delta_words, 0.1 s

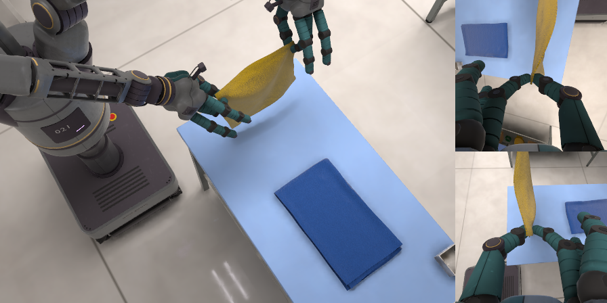R -87 1279 709, 61 73 30, 49 -4 -87, 0, tips 0 -14 233, 37 124 232, 0 14 235, -37 124 232. L 155 1213 867, -3 95 -32, -59 24 77, 0, tips 0 17 232, 37 -124 232, 0 -11 235, -37 -124 232. Camera 2396, -4 93 37, 100 5 0

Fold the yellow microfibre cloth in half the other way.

R left 5 up 1 away 2 tipnear 2 ccw 2 tipleft 4t500519491i500500500m500473488r500501500 L left 3 down 22 away 8 tipnear 2 cw 3t500483493i500499500m500527486r500500500
